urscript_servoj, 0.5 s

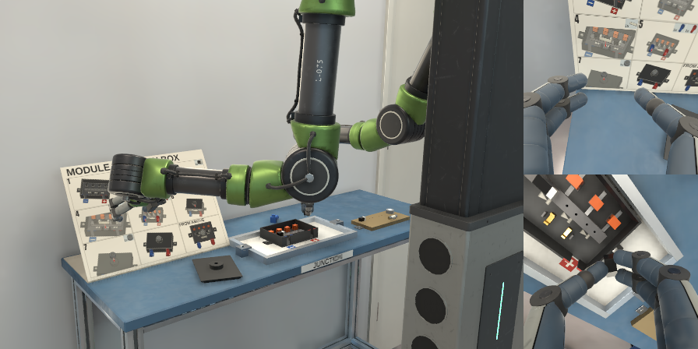R joints -2 18 67 21 -109 43, 543 -178 943, 12 -9 -99, 78 -61 15, 6, tips 0 -12 144, 12 11 146, -12 11 146. L joints 47 -5 97 64 -95 25, 502 402 1060, 82 -3 -58, -3 -100 0, 50, tips 0 34 146, 12 -33 146, -12 -33 147. Torso joints 845. Base. Camera -617 861 1434, 78 -58 -24, -60 -80 0
servoj([-0.0405, 0.3158, 1.1680, 0.3664, -1.8982, 0.7485]) # right
rq_move(243) # right
set_thumb([0.000, -0.012, 0.144]) # right
set_index([0.012, 0.011, 0.146]) # right
set_middle([-0.012, 0.011, 0.146]) # right
servoj([0.8217, -0.0810, 1.7010, 1.1174, -1.6638, 0.4360]) # left
rq_move(154) # left
set_thumb([0.000, 0.034, 0.146]) # left
set_index([0.012, -0.033, 0.146]) # left
set_middle([-0.012, -0.033, 0.147]) # left
set_torso([0.845])
set_base([0.000, 0.000, 0.0000])

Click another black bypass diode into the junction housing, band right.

servoj([-0.2093, 0.3982, 1.0027, 0.1327, -1.9156, 0.2682]) # right
rq_move(255) # right
set_thumb([0.000, 0.006, 0.135]) # right
set_index([0.012, -0.003, 0.139]) # right
set_middle([-0.012, -0.005, 0.138]) # right
set_thumb([0.000, 0.035, 0.146]) # left
set_index([0.012, -0.032, 0.147]) # left
set_middle([-0.012, -0.032, 0.147]) # left
